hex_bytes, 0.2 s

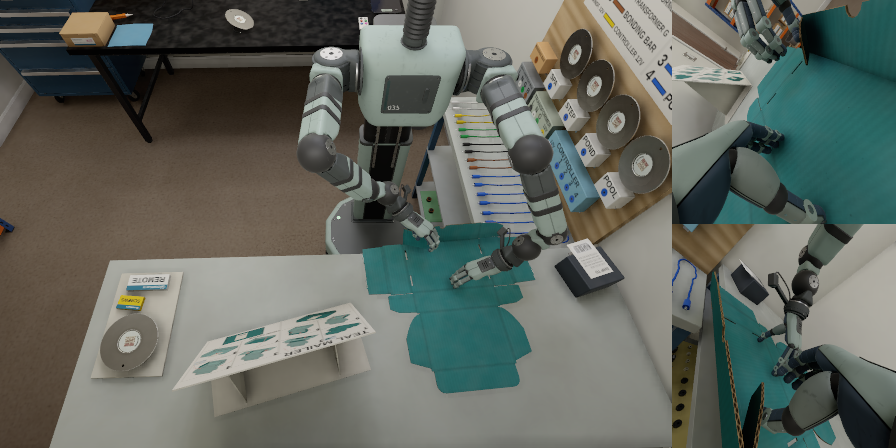R 277 949 492, 29 93 -24, 71 -37 -59, 43, tips 13 12 104, 18 68 105, 4 68 105, -10 68 102. L 406 1001 396, -2 100 -3, 98 3 21, 81, tips 13 9 103, 18 -89 104, 4 -90 105, -11 -90 102. Base. Camera 1874, 0 86 50, 100 0 0

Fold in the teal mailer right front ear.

7D68058028008008007208017E98018008008008008008008008008008087FE7C980080080021B800800800800800800800800800800800800800800800
